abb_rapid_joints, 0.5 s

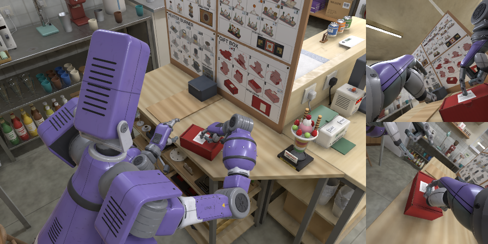R joints 80 14 -42 80 75 -82 -44, 538 35 913, 0 10 -99, 3 99 10, 0, tips 32 78 94, 29 110 121, 5 40 64, -10 38 58. L joints 46 38 -70 139 -73 -98 77, 431 146 994, 86 27 -44, -39 -22 -89, 41, tips 15 -8 125, 15 -85 126, 7 -43 74, -10 -40 66. Torso joints 413. Base. Camera -83 -570 1800, 46 60 -66, 76 -65 -6
T_ROB_R: MoveAbsJ [80.2,14.0,-41.8,79.6,74.8,-82.3,-44.4], vmax, fine, tool0;
T_ROB_R: g_MoveTo 0.0;
T_ROB_R: Set_thumb [32.4,77.6,94.4];
T_ROB_R: Set_index [28.9,109.8,121.3];
T_ROB_R: Set_middle [5.5,40.3,64.1];
T_ROB_R: Set_ring [-9.5,37.9,58.3];
T_ROB_L: MoveAbsJ [45.9,38.1,-70.1,139.2,-72.9,-98.2,76.8], vmax, fine, tool0;
T_ROB_L: g_MoveTo 41.3;
T_ROB_L: Set_thumb [15.1,-7.9,124.8];
T_ROB_L: Set_index [15.2,-85.2,125.7];
T_ROB_L: Set_middle [6.7,-43.2,73.8];
T_ROB_L: Set_ring [-10.0,-40.2,65.6];
Set_torso [413.5];
Set_base [0.0,0.0,0.0];

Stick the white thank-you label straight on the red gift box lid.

T_ROB_R: MoveAbsJ [79.0,15.3,-41.9,83.7,74.3,-83.0,-42.0], vmax, fine, tool0;
T_ROB_R: Set_thumb [32.3,77.6,94.3];
T_ROB_R: Set_index [28.3,110.1,121.7];
T_ROB_R: Set_middle [5.5,40.3,64.0];
T_ROB_R: Set_ring [-9.5,37.5,58.9];
T_ROB_L: MoveAbsJ [45.9,38.1,-70.0,139.2,-72.8,-98.2,76.9], vmax, fine, tool0;
T_ROB_L: g_MoveTo 41.2;
T_ROB_L: Set_thumb [15.0,-8.0,124.8];
T_ROB_L: Set_index [15.2,-85.4,125.7];
T_ROB_L: Set_middle [6.6,-43.0,73.7];
T_ROB_L: Set_ring [-10.0,-40.7,65.0];
Set_base [0.1,0.1,0.0];
